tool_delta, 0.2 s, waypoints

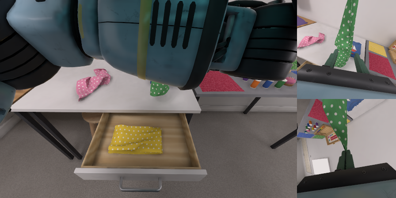R 41 -69 429, 48 43 76, -85 0 53, 2. L 88 119 336, -22 35 91, 97 1 24, 50. Base. Head 0 42. Camera 1200, 0 67 74, 100 0 0

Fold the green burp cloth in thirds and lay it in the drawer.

R500499500499501500499 L501499501 B500500500
